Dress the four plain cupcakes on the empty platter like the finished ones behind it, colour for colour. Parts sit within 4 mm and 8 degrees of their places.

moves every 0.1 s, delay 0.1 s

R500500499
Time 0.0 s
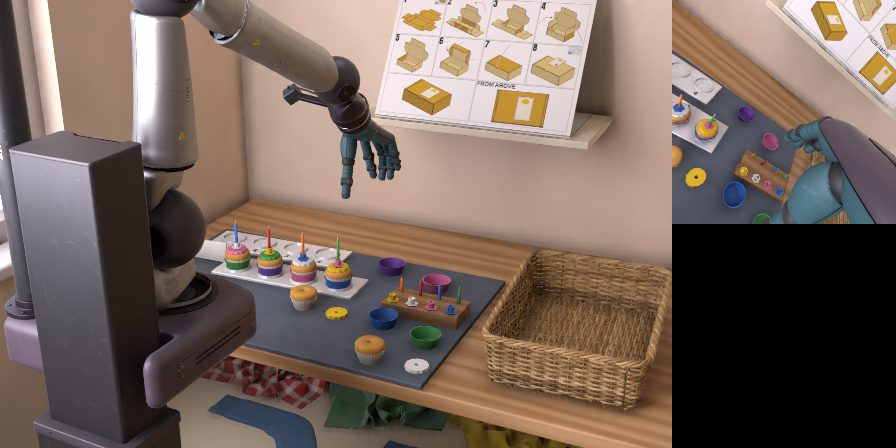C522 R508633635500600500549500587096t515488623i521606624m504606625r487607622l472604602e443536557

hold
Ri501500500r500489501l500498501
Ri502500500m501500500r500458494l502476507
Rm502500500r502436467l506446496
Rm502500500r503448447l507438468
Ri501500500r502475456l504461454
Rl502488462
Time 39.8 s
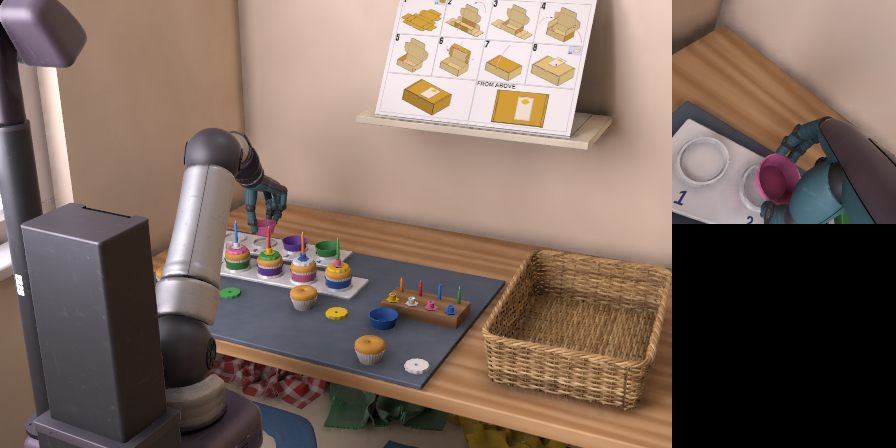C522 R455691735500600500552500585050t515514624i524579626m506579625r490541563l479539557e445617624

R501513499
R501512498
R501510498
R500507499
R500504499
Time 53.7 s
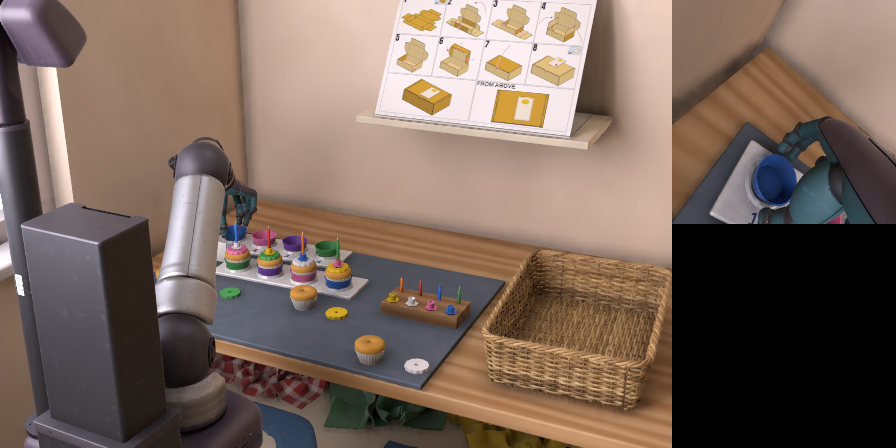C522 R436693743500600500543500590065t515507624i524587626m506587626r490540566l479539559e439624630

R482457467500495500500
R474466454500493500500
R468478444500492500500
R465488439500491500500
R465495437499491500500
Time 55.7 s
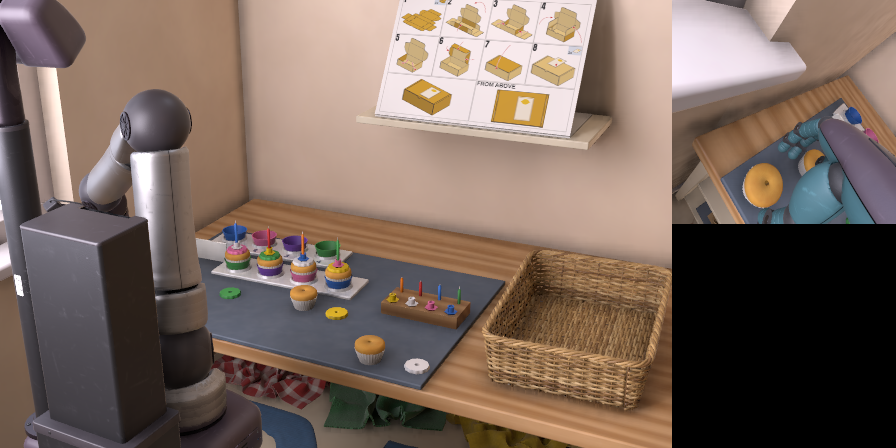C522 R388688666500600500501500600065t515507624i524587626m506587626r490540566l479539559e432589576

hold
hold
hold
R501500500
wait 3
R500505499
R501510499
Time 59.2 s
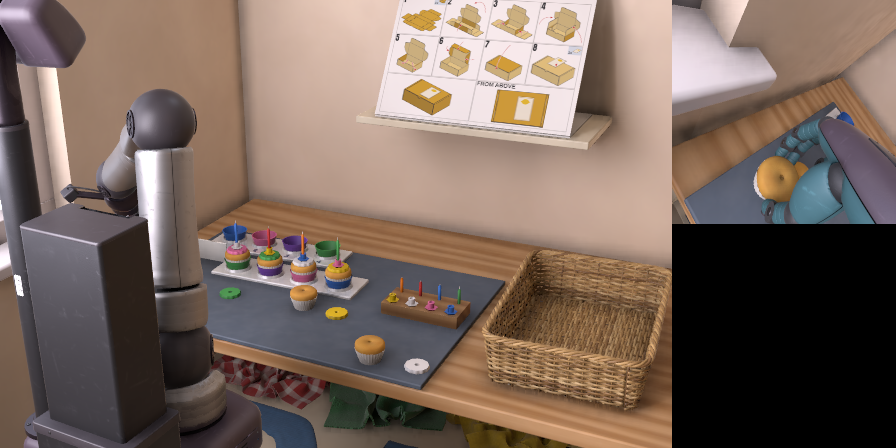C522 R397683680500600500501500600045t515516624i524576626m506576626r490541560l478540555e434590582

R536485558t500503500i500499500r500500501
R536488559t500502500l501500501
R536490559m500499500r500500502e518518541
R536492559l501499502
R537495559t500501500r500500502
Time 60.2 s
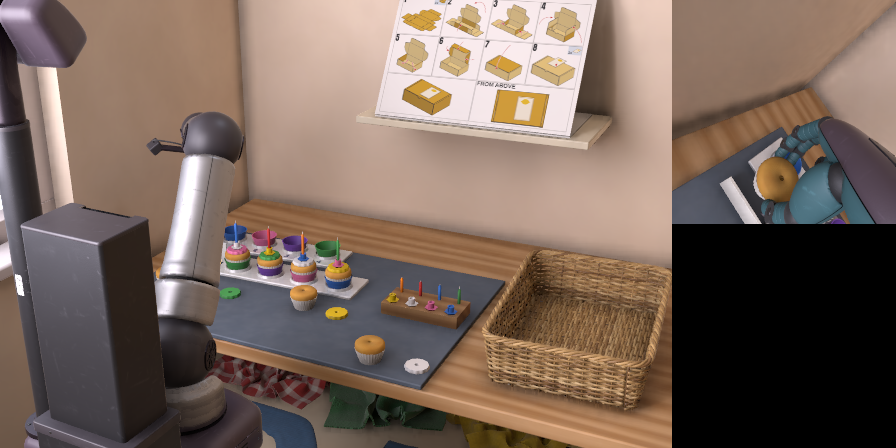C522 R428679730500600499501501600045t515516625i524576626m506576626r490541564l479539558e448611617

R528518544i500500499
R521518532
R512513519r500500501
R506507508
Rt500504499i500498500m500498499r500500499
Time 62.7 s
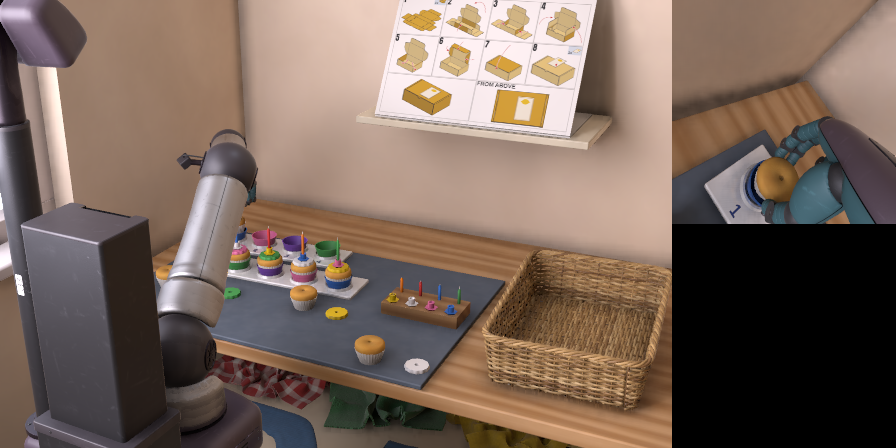C522 R437693744500600500501500600045t515516625i524576626m506575626r490540564l478539558e451625629

R500506499
Rt500501500i499500500m500499500
Rt500499500i500501501m500501500
Rt500497500i500503501m500504500
Rt500494500i500505500m500506500
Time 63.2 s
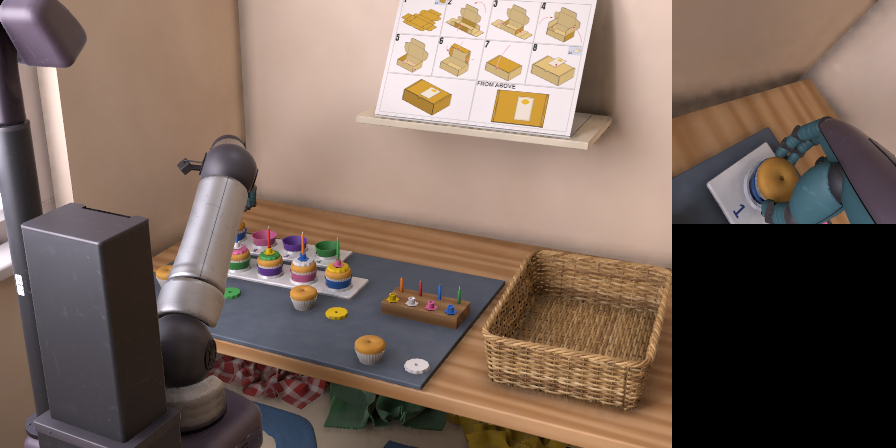C522 R437695744500600500501500600047t515515625i524577626m506577626r490540564l478539558e450626630

Rt500492500i500508500m500509500r500500501l500500501
Rt500496500m500506500
Rr500500502
Ri500500499l501500501
hold
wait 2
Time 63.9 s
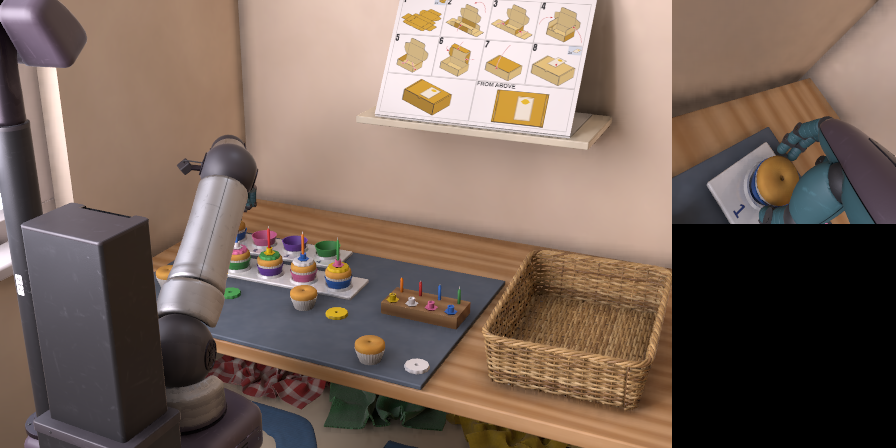C522 R437695744500600500501500600060t515509625i524584625m506585626r490540566l479539559e450626630

R501491498t500497499i500503500m500503499
R500482497
R496470489t500498500i500503500
R491464478
R484468462e500463469
R478476449
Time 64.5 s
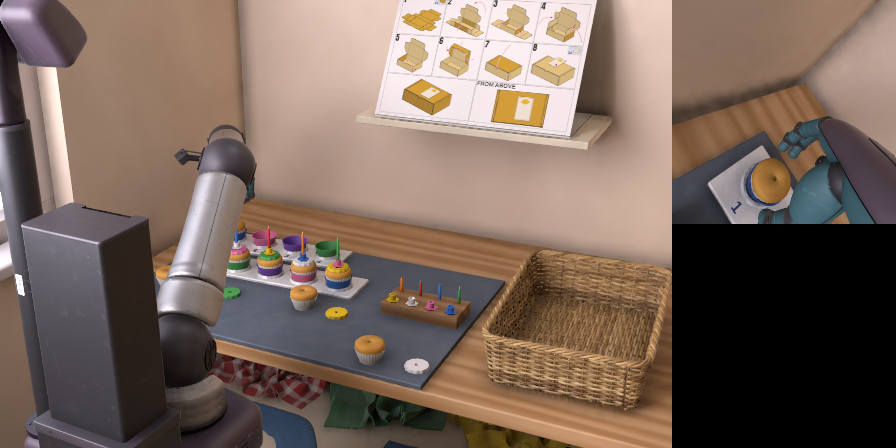C522 R435685740500600500501500600066t515507624i524587625m506588625r490540566l479539559e450617623

R474487441
R472494438
R472500437
R472503437
R473506436
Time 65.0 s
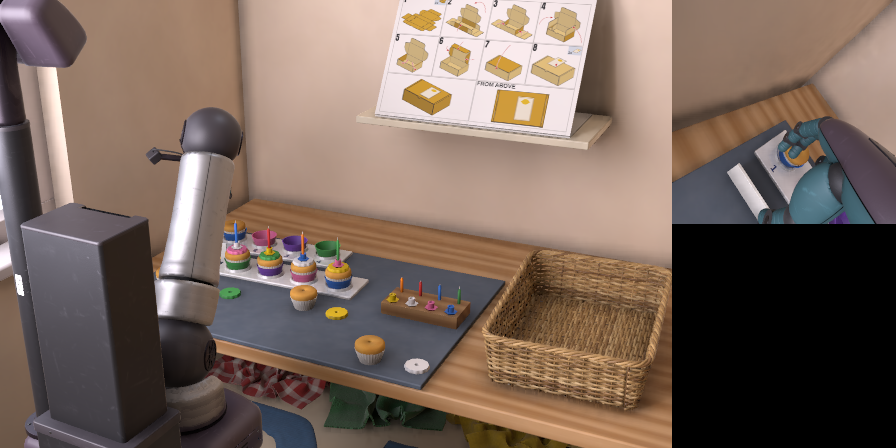C522 R423681716500600501501499600066t515507624i524587625m506588625r490540566l479539559e445600604

R474508437
R474510440
R476512445
R481512456
R487510469
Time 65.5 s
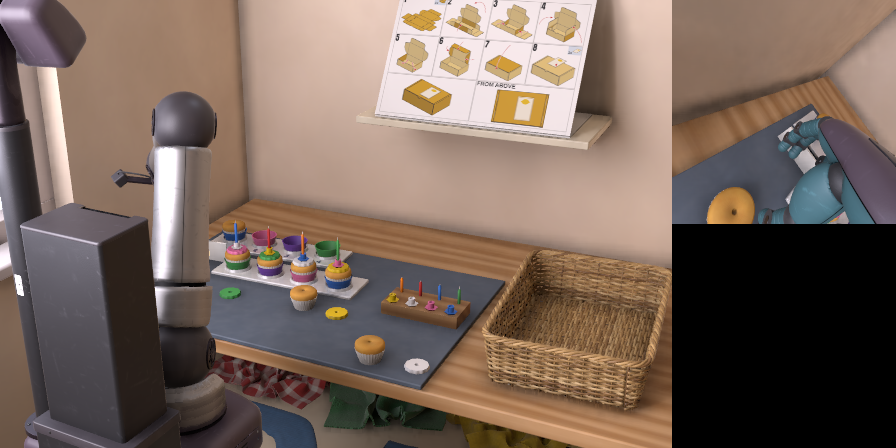C522 R411686691500600501501499600066t515507624i524587625m506588625r490540566l479539559e438592588

R493506483
R497503492
hold
hold
hold
R501504498
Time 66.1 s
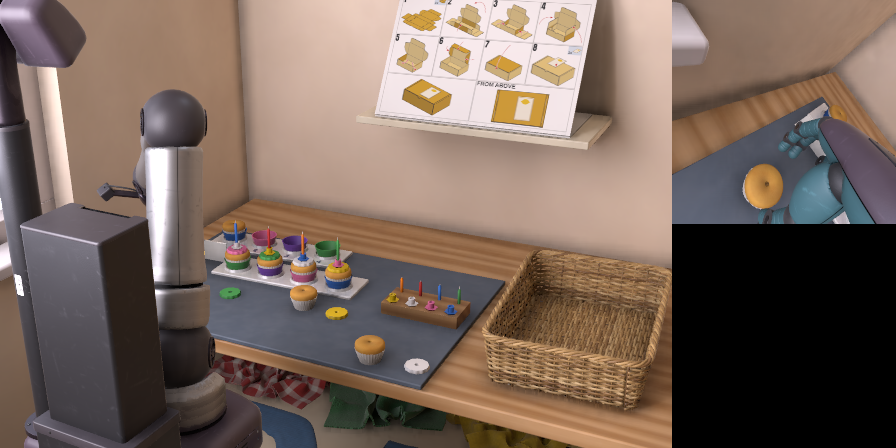C522 R408688686500600500501500600066t515507624i524587625m506588625r490540566l479539559e437591586

R501510498
R501516498
R501518499
R501517499
R501514499t500505500i500494500m500495500
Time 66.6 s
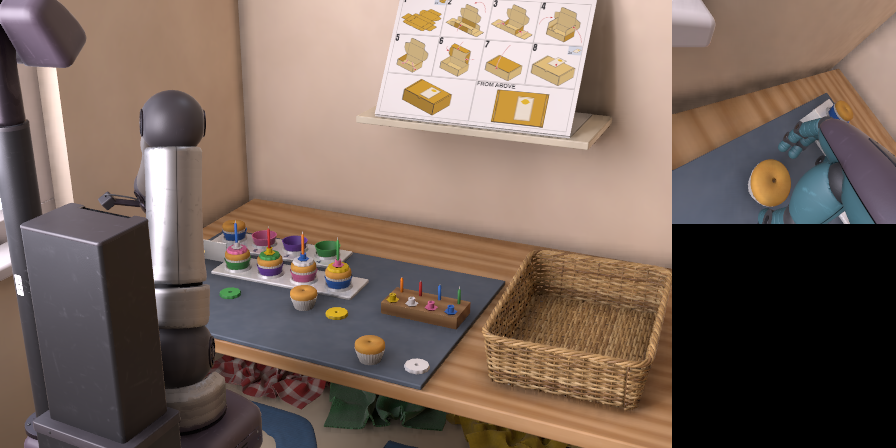C522 R409694685500600500501500600066t515507624i524587625m506588625r490540566l479539559e436592589

R500509499
R501506499m500495500
Rt500504500i500495500m500495500
Rt500504500m500495500
Rt500501500i500499500m500499500
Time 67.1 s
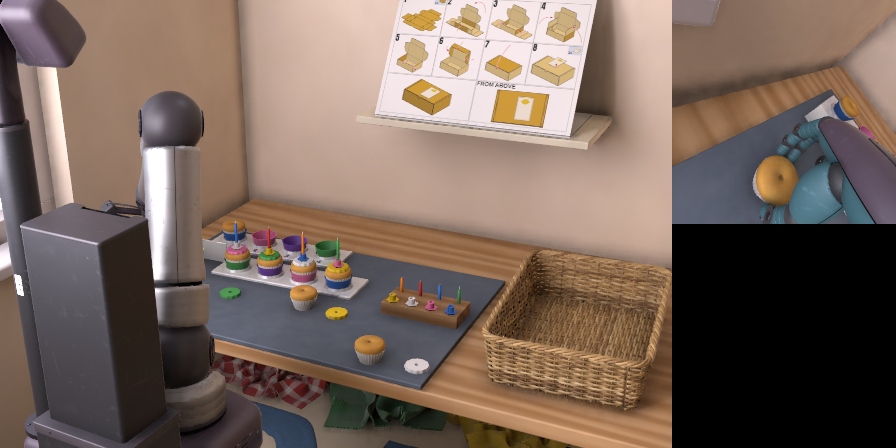C522 R409697686500600500501500600053t515512624i524580625m506581625r490540566l479539559e435593590

Rt500504500i500498500m500499500r500500498l500500499
Rt500501500i500499500r499500500l500500501
Rt500504500i500498500m500498500r500500499l500500499
Ri500498500m500498500r500500498l500500498
Rt500504500i500497500m500497500r500500497
Rr500500497l500500497
Rm500497500r500501497l500501498
Rt500505500i499497500
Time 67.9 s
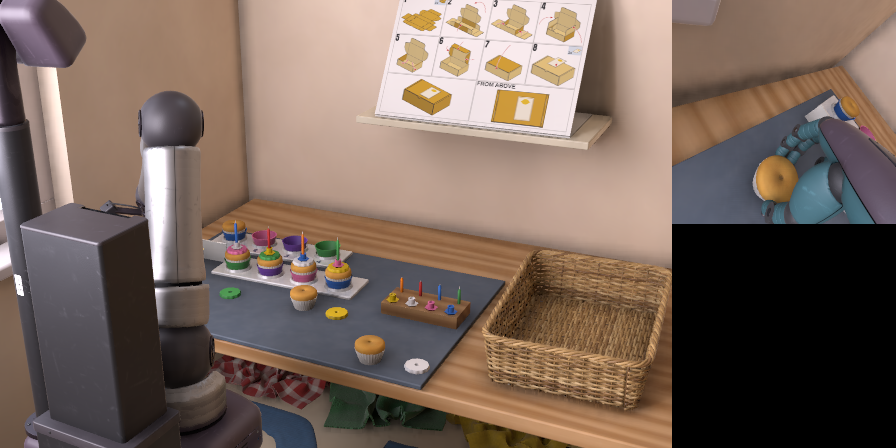C522 R409697685500600500501500600047t515515625i524577625m506578625r490540562l479539556e435593590

Rt501505499
hold
hold
R500492499
R501483499
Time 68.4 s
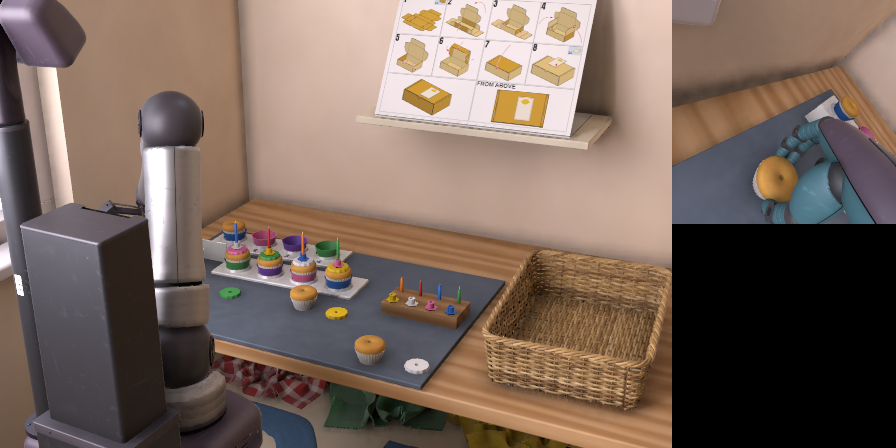C522 R409697685500600500501500600045t515517624i523577626m506577625r490541561l478540555e435593590

R504468503
R509457508
R517453518
R526457528t499504500i500497500m500497500
R534467537
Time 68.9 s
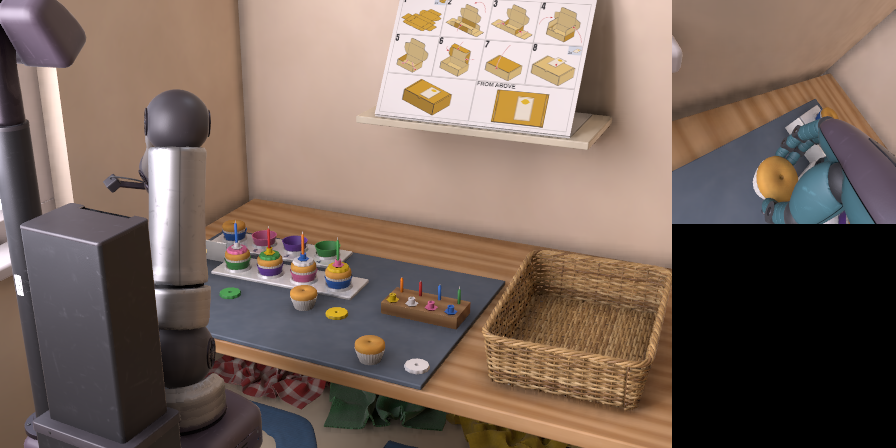C522 R414681691500600500501500600045t515517624i523576626m506577625r490541561l478540555e439591586

R539477543e522511526
R543488547t500503499m500498499
R544494548t500502500i500499500
R545500548m500499500r500500501
R544505548t500502500l501499501
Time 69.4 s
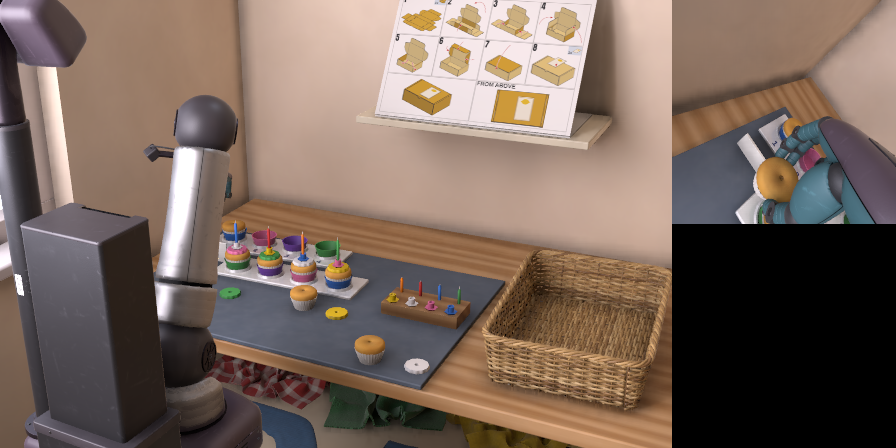C522 R432675710500600500501500600044t514516624i523575626m506576625r490541561l478540555e449598599

R544509548t501502500r500499502
R543513547t501501500l500499502
R541516544r500500502
R537519539t500501500
R529518530
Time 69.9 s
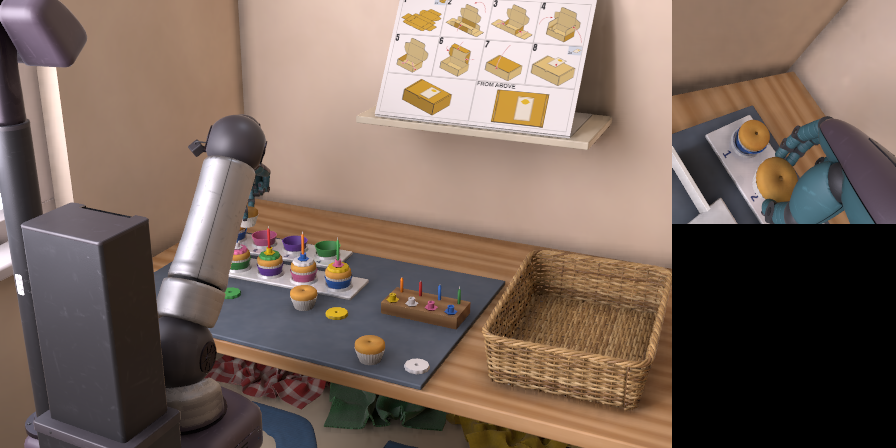C522 R448680728500600500501500600045t515516624i523575626m506576626r490541563l478539557e456608612

R519515520
R510509510
Rl501500501
hold
hold
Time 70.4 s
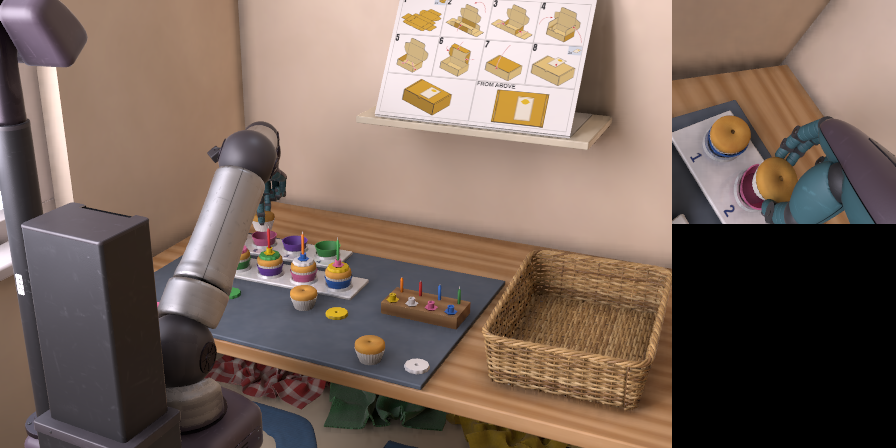C522 R455685735500600500501500600045t515516625i523575626m506576626r490541564l479539558e460617620

hold
R500504499
R501509500
R501515500
R501517499
R500516499
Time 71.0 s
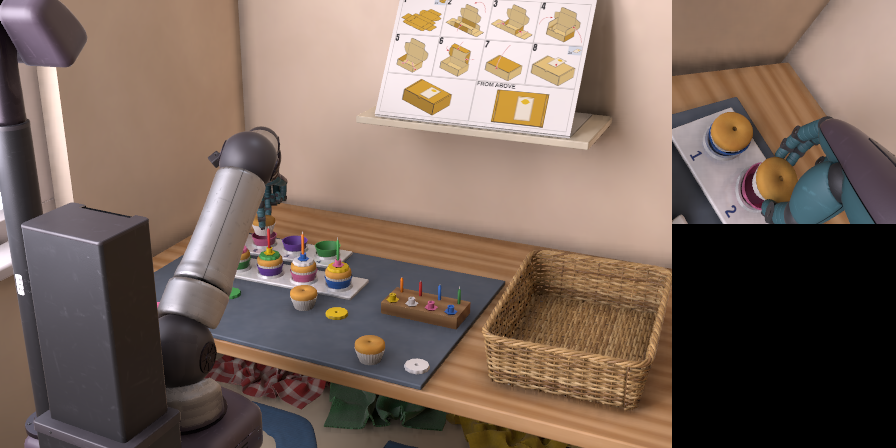C522 R455690735500600500501500600045t515516625i523575626m506576626r490541564l479539558e460618621

R500513499
R500510499
R500507499t500501500m500500499
Ri500499500m500500499
Rt500499500i500501500m500501500
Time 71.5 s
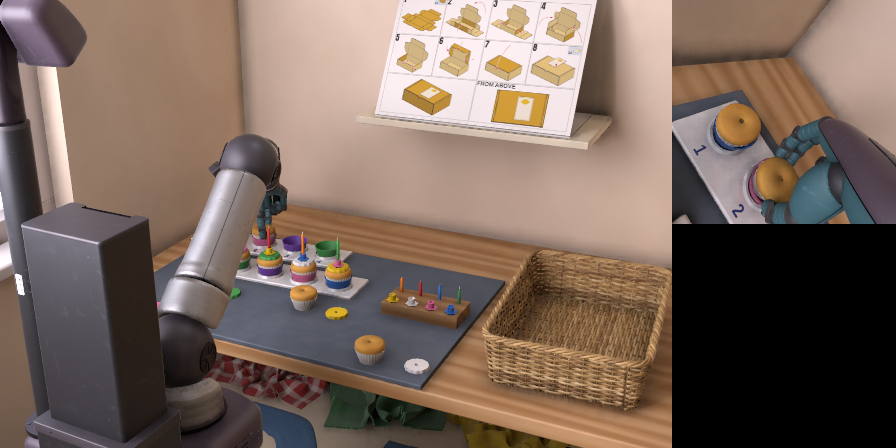C522 R455694735500600500501500600045t515516625i523575626m506576625r490541564l479539558e460619622

R501499498t500497500i500504500m500503501
Rt500494500i500506500m500506501
Rt500493500i500508500m500508500r500500501
Rt500496500l500500501
Rm500503500r500499501
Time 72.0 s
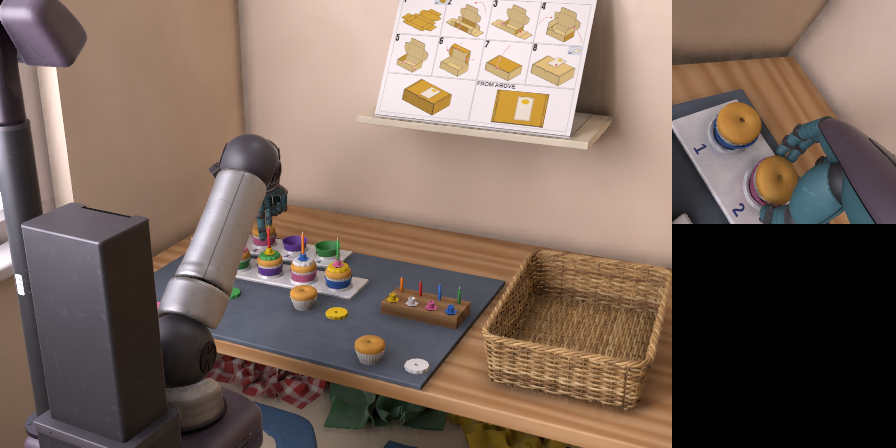C522 R455695735500600500501500600058t515509625i523583626m506583626r490541565l479539559e461619622

Rr500499501
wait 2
R500492499t500497500i500503500m500502500
R501483498
R502469493500501500500t500498500
R505459486500502500500
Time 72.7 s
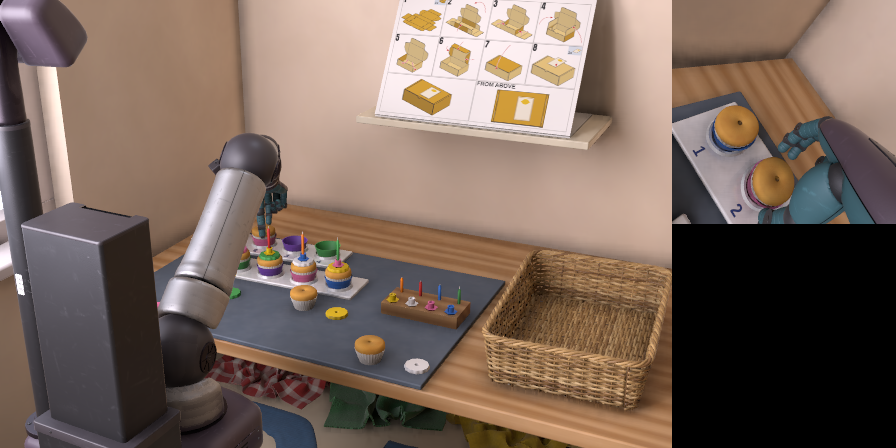C522 R455692735500600500501500600065t515507625i524587626m506587626r490540566l479539559e460619621

R510456472500504500500
R514459459500505500500
R518465449500505500500
R519471444500505500500e503465448
R520476441500506500500
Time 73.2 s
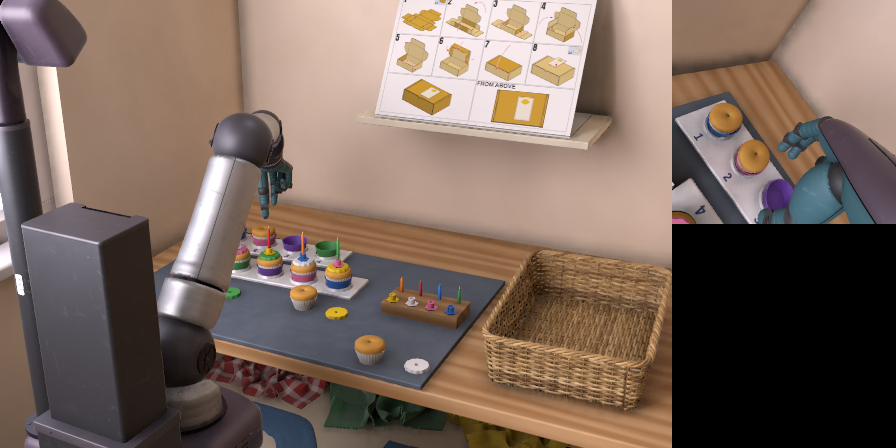C522 R460674719500600501508499600065t515507625i524587626m506587626r490540566l479539559e460603604

R521480440500506500500
R521483439499507500500
R522486438499507500500
R522491438499507500500
R522495437499506500500
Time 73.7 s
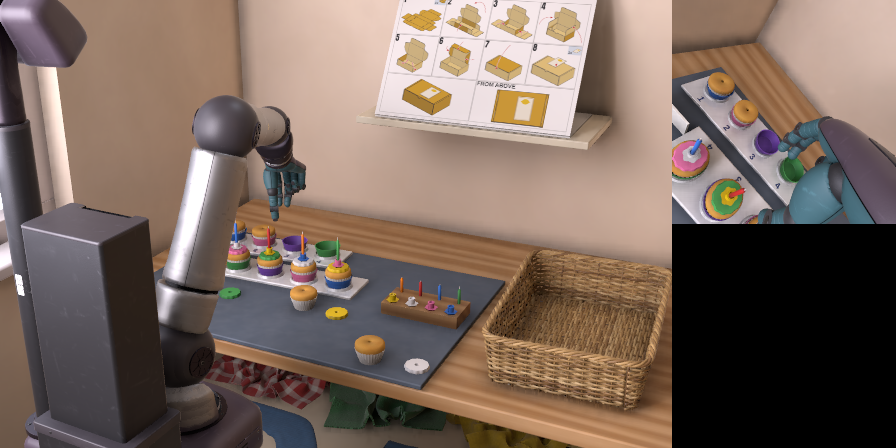C522 R469667693500600501518499598065t515507625i524587626m506587626r490540566l479539559e455592580

R522503438500506501500
R521510439500507501500
R519522443500507500500
R518531448499506500500
R515540457499505500500
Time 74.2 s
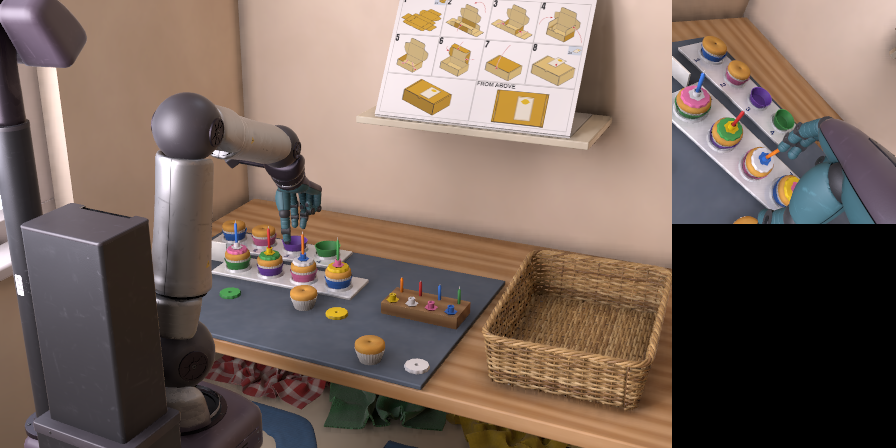C522 R476671670500600501526499597065t515507625i524587626m506587626r490540566l479539559e445588566

R513543465499505500500
R508538476500505500500
R505528485500504500500
R502516492
hold
